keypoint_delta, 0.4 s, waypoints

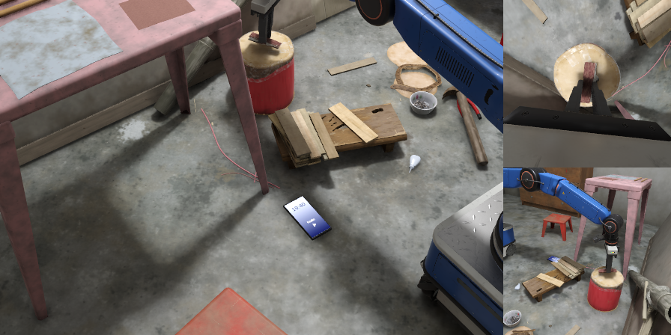R 24 1310 1694, -5 100 2, -47 0 -88, 21. Camera 1556, -1 75 66, 100 1 0

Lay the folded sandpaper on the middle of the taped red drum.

R499500501496500497500500505
